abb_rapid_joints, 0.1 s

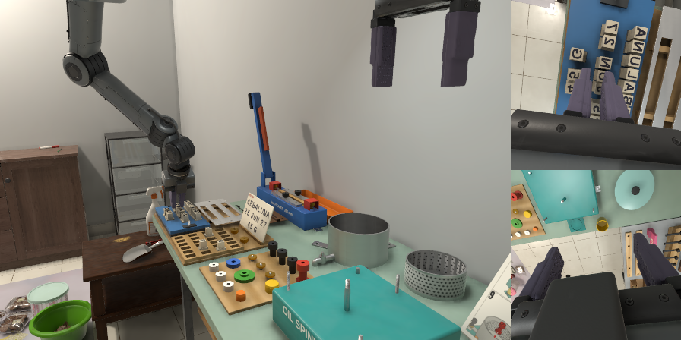R joints -27 118 4 127 -55 5 137, 339 -413 460, 0 0 -100, 0 -100 0, 94. L joints -13 43 -37 88 -15 -68 -31, 225 409 80, 0 43 -90, 100 -1 0, 16. Torso joints 733. Base. Camera -26 -740 455, 41 88 -23, 90 -43 -2
T_ROB_R: MoveAbsJ [-27.1,118.1,3.9,127.1,-54.8,5.3,136.5], vmax, fine, tool0;
T_ROB_R: g_MoveTo 94.0;
T_ROB_L: MoveAbsJ [-13.4,42.5,-36.9,88.0,-14.9,-67.6,-31.0], vmax, fine, tool0;
T_ROB_L: g_MoveTo 16.5;
Set_torso [733.4];
Set_base [0.0,0.0,0.0];

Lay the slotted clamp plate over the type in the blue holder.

T_ROB_L: MoveAbsJ [-13.3,40.2,-25.0,84.0,-26.8,-61.0,-32.5], vmax, fine, tool0;
T_ROB_L: g_MoveTo 13.0;
Set_base [0.0,0.2,0.0];
